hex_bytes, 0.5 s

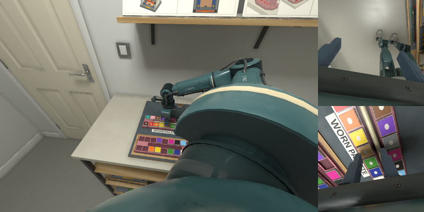R 51 532 472, 4 100 -1, 28 0 96, 35. L -466 233 -161, 0 100 0, 62 0 79, 110. Base. Head -52 41. Camera 589, 0 66 75, 100 0 0

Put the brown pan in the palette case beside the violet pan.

6D3D62813824854925AE8800800800800800800000800800800800800
